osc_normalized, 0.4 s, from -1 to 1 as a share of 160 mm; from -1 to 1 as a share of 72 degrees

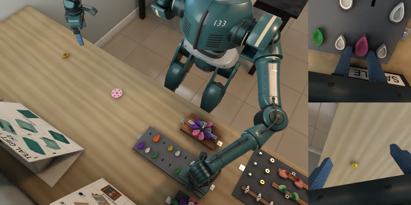R 360 -481 216, 1 0 -100, 76 65 1, 110. L 591 287 33, 0 0 -100, -1 100 0, 29. Base. Camera 806 255 962, -40 -29 -87, -59 81 1

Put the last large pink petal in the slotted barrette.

[0.000, 0.000, 0.000, 0.000, 0.000, 0.000, -1.00, 0.003, 0.000, -0.015, 0.000, 0.000, 0.000, 0.47, 0.000, 0.000, 0.000]
